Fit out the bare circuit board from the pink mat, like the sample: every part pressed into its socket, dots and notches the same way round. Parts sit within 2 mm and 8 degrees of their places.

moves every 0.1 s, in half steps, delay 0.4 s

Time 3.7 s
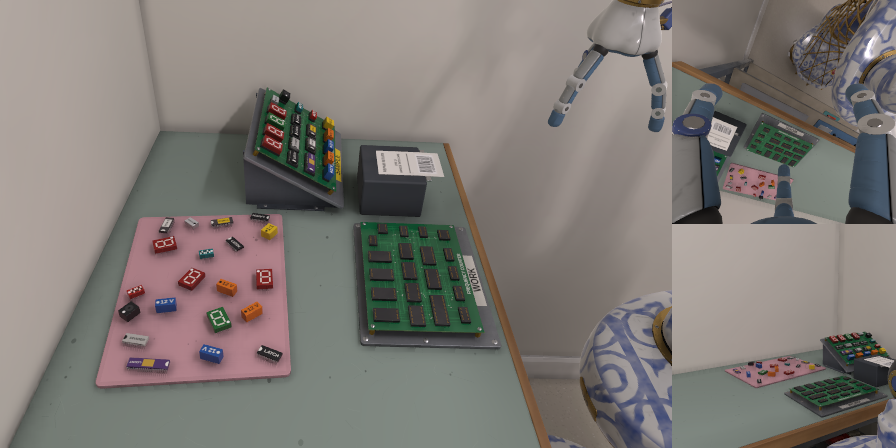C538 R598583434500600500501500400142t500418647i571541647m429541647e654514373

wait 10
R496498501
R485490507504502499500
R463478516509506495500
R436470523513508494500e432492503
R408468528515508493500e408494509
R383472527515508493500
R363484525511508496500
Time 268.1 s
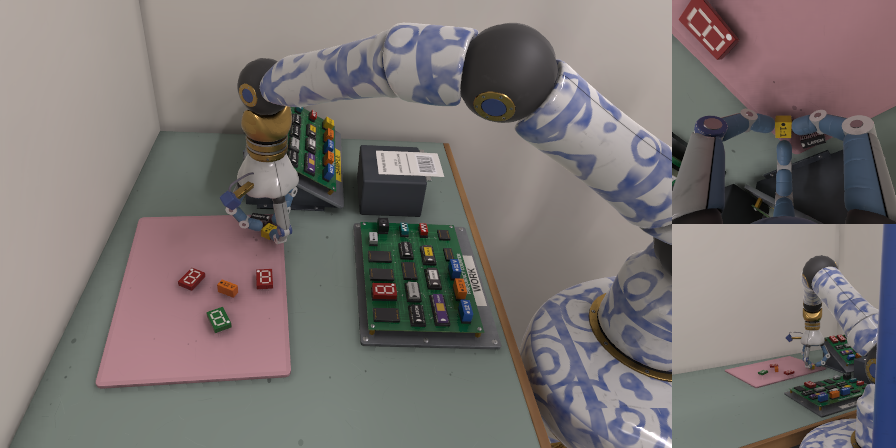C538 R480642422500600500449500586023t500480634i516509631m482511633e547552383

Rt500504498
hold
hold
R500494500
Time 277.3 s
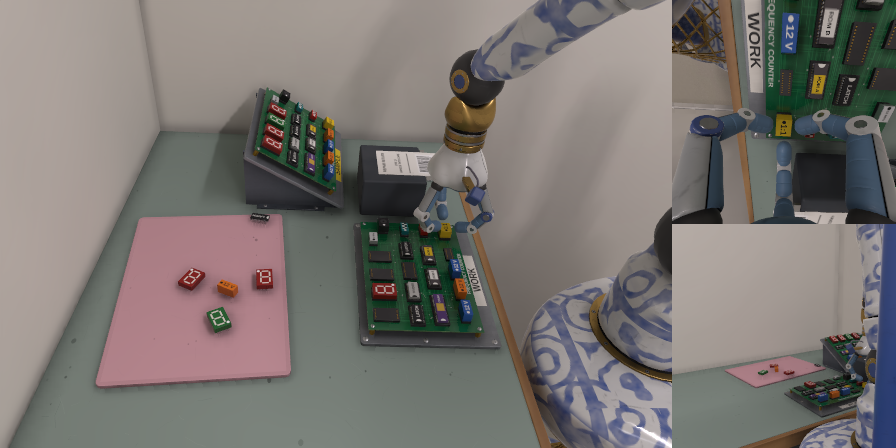C538 R552636425500600496410502543028t500478633i518511632m481511633e592517384

Rt500503500i498499501m502499500
Rt500506500i496498501m504497500
Ri496498500m504497500
Rt500504500i495497500m504497500
Rt500504500i495497500m505498500
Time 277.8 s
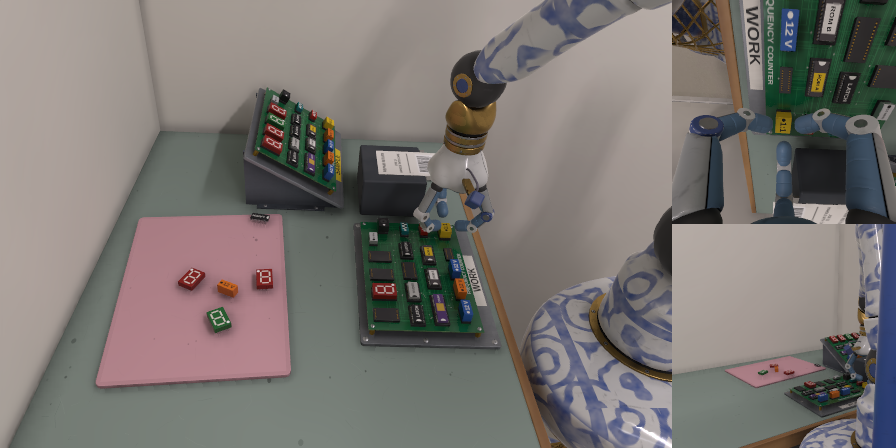C538 R552635425500600500410500543028t500478633i519511632m481511633e594517383

Rt500504500i495497500m505498500
Rt500504500i495497500m505498500
Rt500501499i498499499m502499499
Rt500503498i495497497m504497497
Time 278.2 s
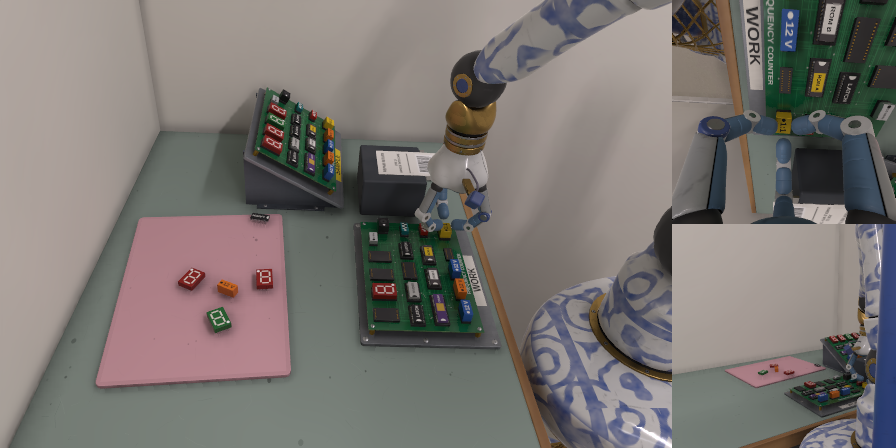C538 R552635425500600500410500543018t500484633i515509633m485508633e594517383

Rt500501499i498499499m501499499
R500504500t500503499i496498498m504498498
R500510500t500505497i494497496m506496496
R500518500t500500501i500500501m500500501
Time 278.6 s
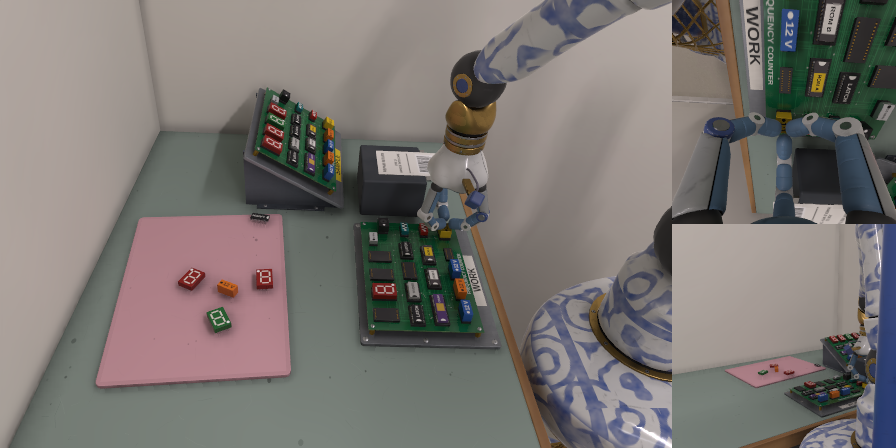C538 R552635425500600500410500543007t500488633i509505633m490506633e594517383

R500522500i503502502m498501502
R500524500
R500528500500502500500t500498502i502501502
R500528500t500500502i498499501m502499501
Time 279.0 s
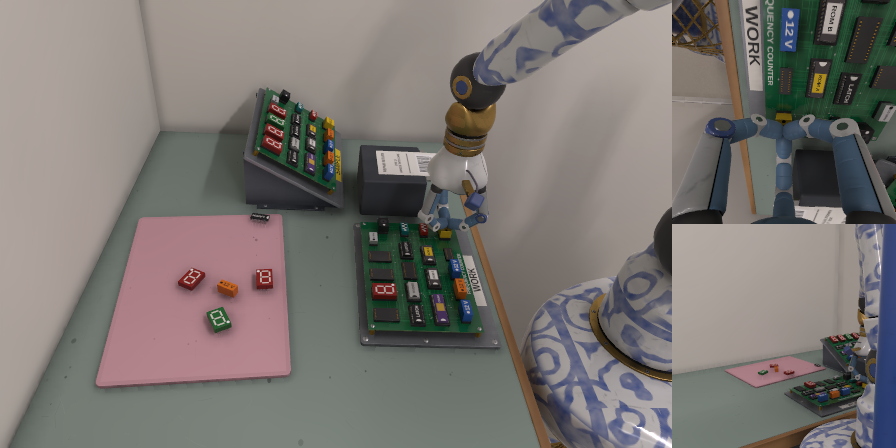C538 R552636425500600500410500543000t500491631i506503631m493504630e593517383

Rt500503501i495497499m505498499
Rt500504500i494497498m506497498
hold
R498524501
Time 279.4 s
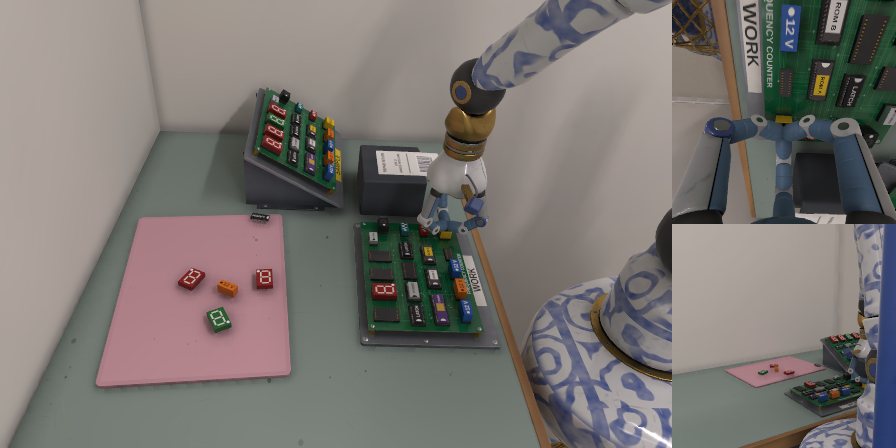C538 R552638425500600500410500543000t500491629i506503629m493504628e591517383

R498508501t500501502i497499501m502499501
R498490501t500497503i503502503m497502503
R500478500502500499500t500494504i507505504m493505504
R501472502t500494502
R500466500
R500466500
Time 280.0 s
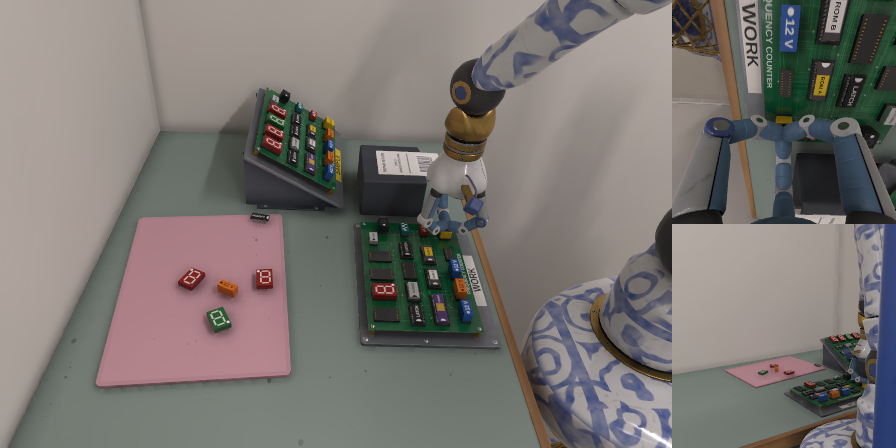C538 R552638425500600500410500543000t500491629i506503629m494503628e592517383

R502478499
hold
hold
hold
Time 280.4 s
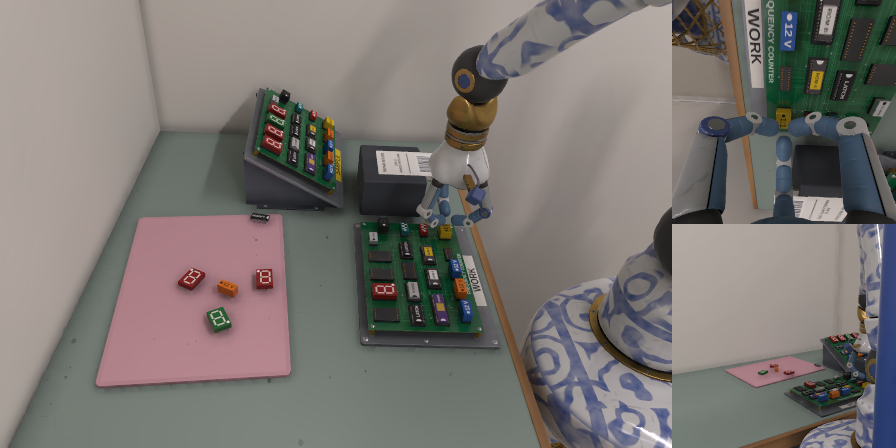C538 R552632425500600501410500543013t500485632i513507632m488507632e597516382

R484488488500494500500t500497500i503502500m497502500
R463474476502486499500t500491500i508504500m492504500
R434472473502478499500t500488501i511506500m489506500
R412478474502474499500
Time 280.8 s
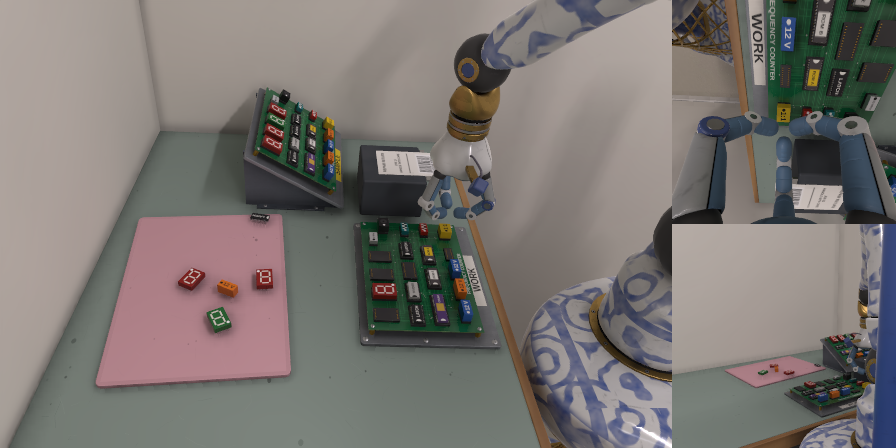C538 R552629425500600501410500543015t500484632i513508632m487508632e599515382

R393488480504470499500
R384492485504466499500
R380496493504466499500e412536488
R380502499504466501500e412544493
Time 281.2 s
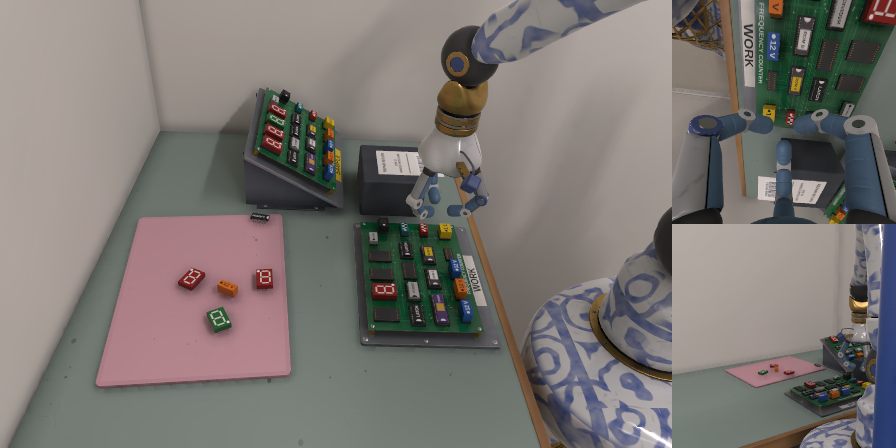C538 R544625421500600502406500535030t500476632i520511632m480511632e598515381

R379508503505466503500
R380512512505466503500
R378518519503466503500
R382524524503466503500
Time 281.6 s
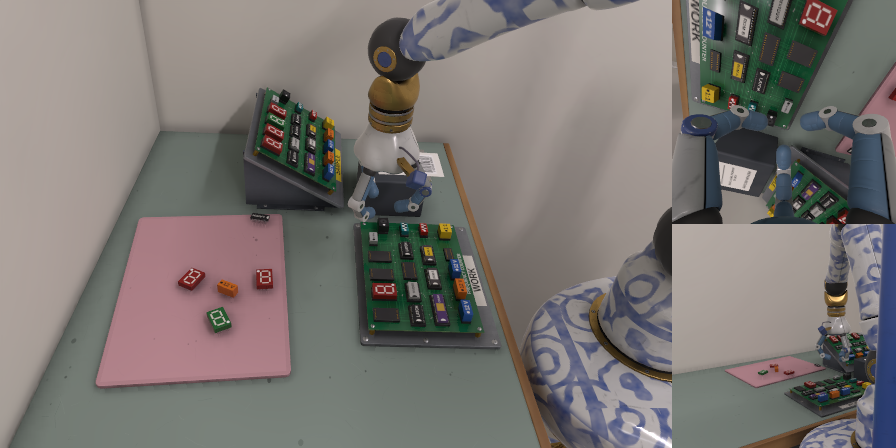C538 R520623418502600504401501512041t500472633i524514633m476514632e581521378

R396534529505468503500
R416540532505474503500
R445542530503480503500
R472538530501486504500
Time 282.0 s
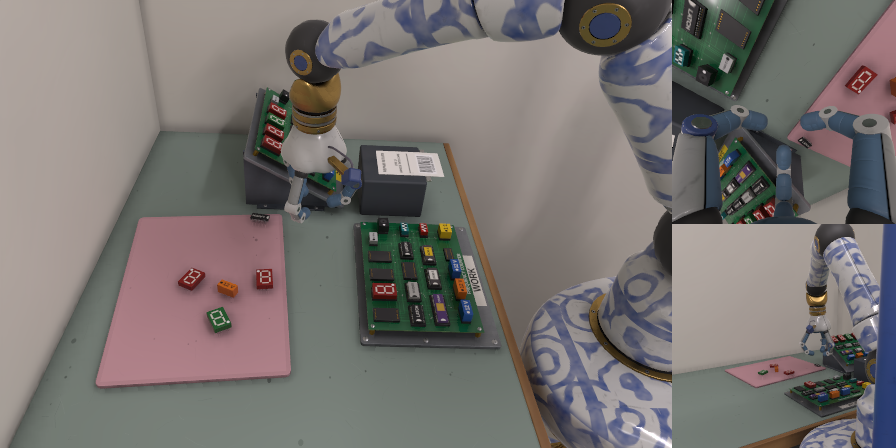C538 R494626419501600507401502486041t500472633i525514633m476514632e562534380

R490522520501492504500
R497506509
hold
hold
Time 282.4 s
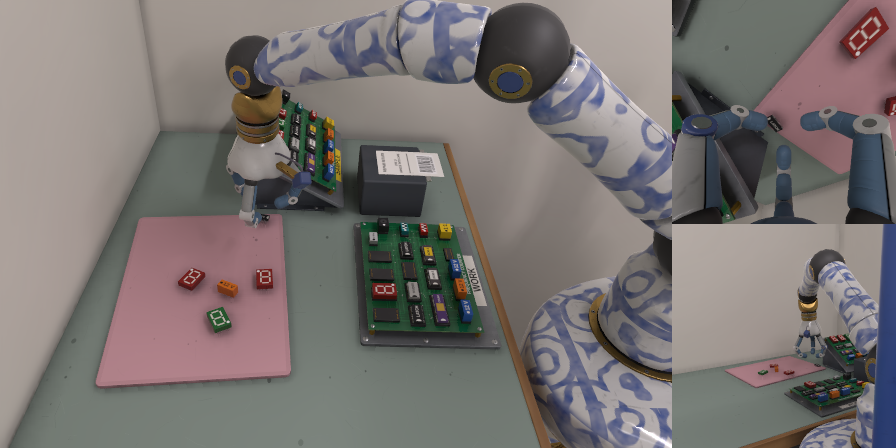C538 R476634425499600510406502467041t500472633i525514633m475514632e549549387

R497512505
R497526509
R497530511
R499526509
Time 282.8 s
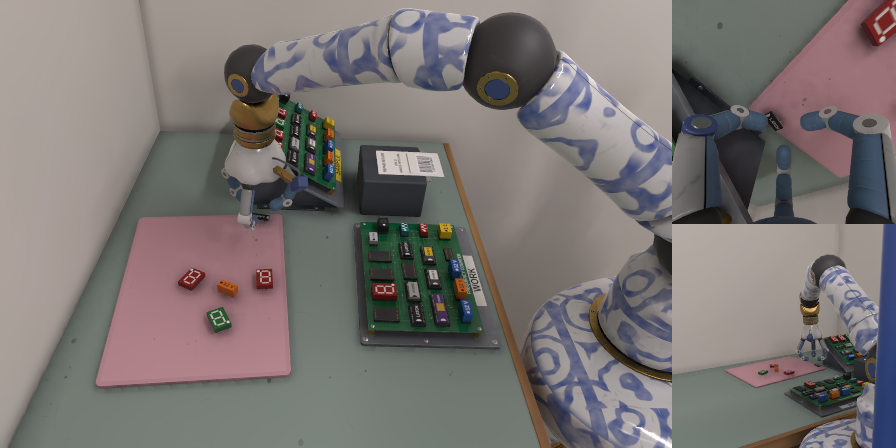C538 R475637427497599510407501464041t500472633i525514633m475514632e548551388

R500520506
R501516504
R501508502
hold
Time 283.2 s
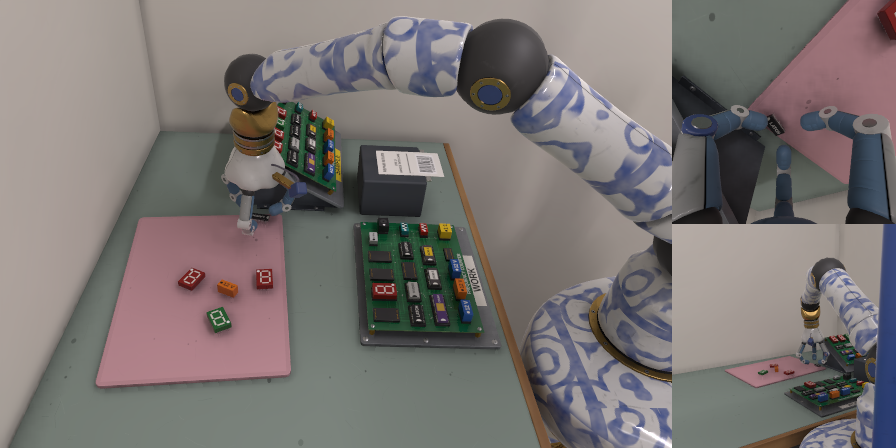C538 R474641429497599510407501464041t500472633i525514633m475514632e547554390

hold
Rt500504499m501499501
Rt500501502
Rt500502501m503499499
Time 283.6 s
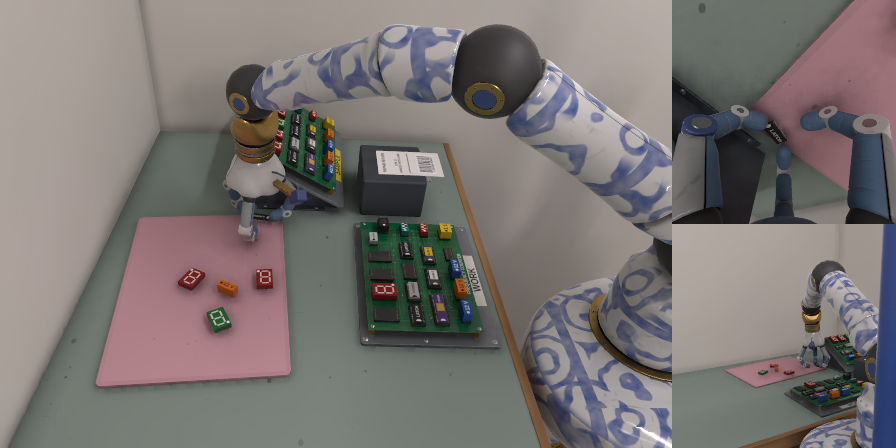C538 R474644430497599510407501464041t500472633i525514633m475514632e546555390

Rt500504499m503499499
Rt500504499m503499499
Rt500504499m503498499
Rt500504498
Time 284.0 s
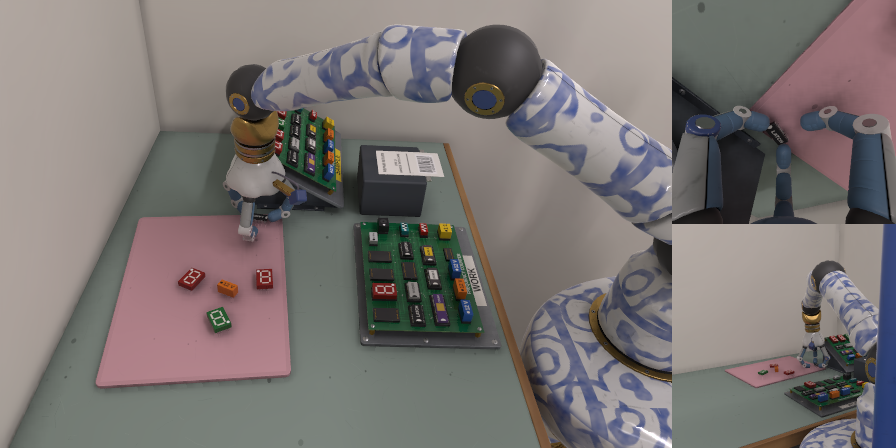C538 R474644430497599510407501464039t500474634i525514633m476513633e546555390

Rt500504498
Rt500504498
Rt500504498
hold
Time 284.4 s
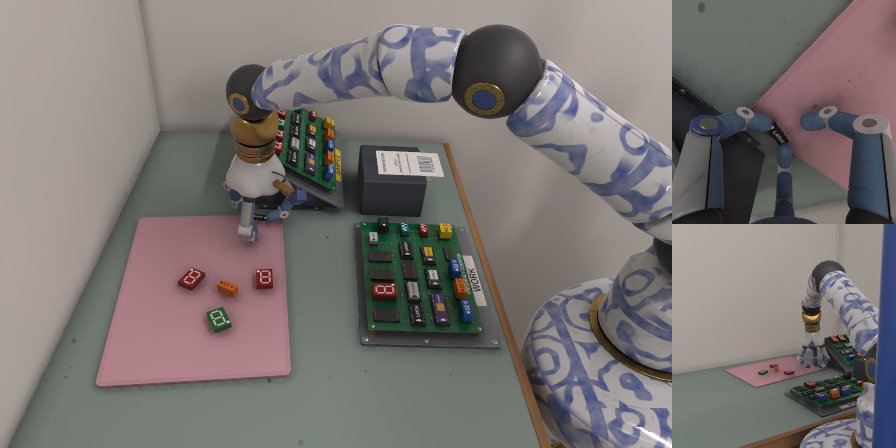C538 R474644430497599510407501464036t500477633i525514633m478514632e546555390

Rt500504499
R500500500
R500496500
R499488498
